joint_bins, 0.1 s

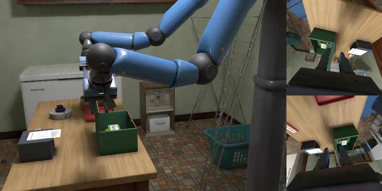R joints 3 40 56 35 -102 -98, 637 -117 1056, -11 57 -82, -98 -18 0, 34. L joints 21 22 85 38 -109 -86, 565 260 1059, 13 -57 -81, 98 22 0, 34. Torso joints 838. Base. Camera 457 1153 1351, -4 -96 -27, -100 4 -2

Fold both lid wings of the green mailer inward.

128 128 127 128 128 128 91 128 129 127 128 128 127 91 128 128 128 128
